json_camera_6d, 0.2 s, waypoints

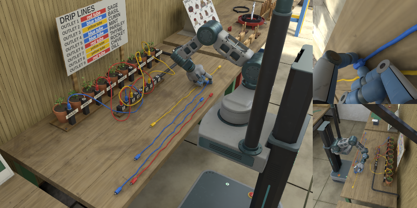R 289 -129 1751, 61 44 66, -75 4 66, 7, tips 0 -31 161, -17 0 122, 0 -5 145, 23 0 94. Base. Camera 916, -1 -82 -58
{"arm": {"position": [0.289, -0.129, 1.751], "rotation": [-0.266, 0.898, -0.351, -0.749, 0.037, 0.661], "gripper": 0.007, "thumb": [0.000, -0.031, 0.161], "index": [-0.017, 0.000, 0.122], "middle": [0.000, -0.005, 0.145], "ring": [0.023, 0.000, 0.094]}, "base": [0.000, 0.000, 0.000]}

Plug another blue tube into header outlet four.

{"arm": {"position": [0.288, -0.128, 1.752], "rotation": [-0.264, 0.898, -0.353, -0.750, 0.039, 0.661], "gripper": 0.000, "thumb": [0.000, -0.013, 0.155], "index": [-0.024, 0.000, 0.113], "middle": [0.000, -0.009, 0.141], "ring": [0.024, 0.000, 0.098]}, "base": [0.000, 0.000, 0.000]}
